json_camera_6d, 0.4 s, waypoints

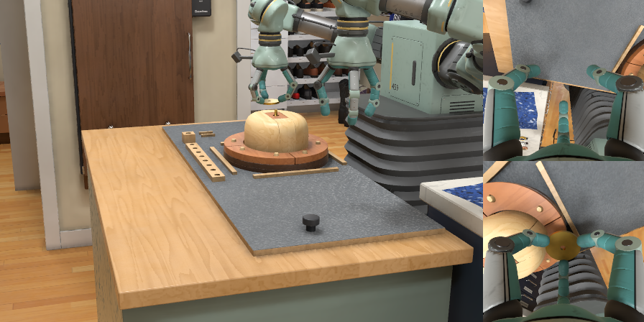R 74 -159 1809, 0 96 28, 69 -21 69, 46, tips 0 -32 134, 27 15 133, -27 16 133. L 211 -96 1332, 0 96 28, -85 -14 50, 82, tips 0 49 146, 42 -24 147, -43 -25 146. Base. Camera 479, 0 -96 -28
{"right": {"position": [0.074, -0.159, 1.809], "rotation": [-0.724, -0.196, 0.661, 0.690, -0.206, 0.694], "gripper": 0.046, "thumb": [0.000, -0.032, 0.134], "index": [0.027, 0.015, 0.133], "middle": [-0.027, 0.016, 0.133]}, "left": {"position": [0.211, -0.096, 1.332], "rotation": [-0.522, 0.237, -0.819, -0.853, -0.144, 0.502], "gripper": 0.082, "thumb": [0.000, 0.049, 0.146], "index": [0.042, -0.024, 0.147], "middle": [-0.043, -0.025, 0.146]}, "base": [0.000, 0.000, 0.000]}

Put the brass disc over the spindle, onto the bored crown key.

{"right": {"position": [0.082, -0.156, 1.693], "rotation": [-0.724, -0.195, 0.662, 0.690, -0.206, 0.694], "gripper": 0.032, "thumb": [0.000, -0.027, 0.131], "index": [0.022, 0.012, 0.131], "middle": [-0.021, 0.012, 0.130]}, "left": {"position": [0.211, -0.096, 1.332], "rotation": [-0.522, 0.238, -0.819, -0.853, -0.145, 0.502], "gripper": 0.082, "thumb": [0.000, 0.050, 0.146], "index": [0.042, -0.025, 0.147], "middle": [-0.042, -0.024, 0.146]}, "base": [0.000, 0.000, 0.000]}
